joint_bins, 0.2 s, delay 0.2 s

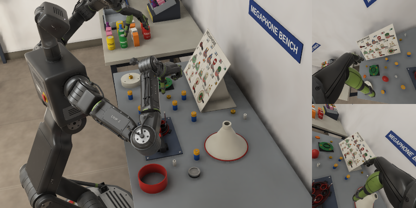R joints 43 71 -17 135 71 -76 33, 420 -251 310, 23 9 -97, 91 33 25, 96, tips 15 -12 123, 23 106 124, 6 106 125, -10 39 71, -22 39 63. L joints 108 25 -65 105 77 -110 73, 448 63 431, 0 0 -100, -100 0 0, 96, tips 15 12 123, 21 -106 124, 4 -106 125, -13 -107 122, -28 -104 102. Torso joints 457. Base. Camera -288 -1356 1163, 40 70 -59, 84 -54 -8

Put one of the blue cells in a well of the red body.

128 110 109 113 110 128 119 191 128 132 129 128 125 128 128 125 128 128 128 128 128 128 128 128 128 128 128 128 128 128 255 128 128 128 128 128 128 128 128 128 128 128 128 128 128 128 128 128 128 128
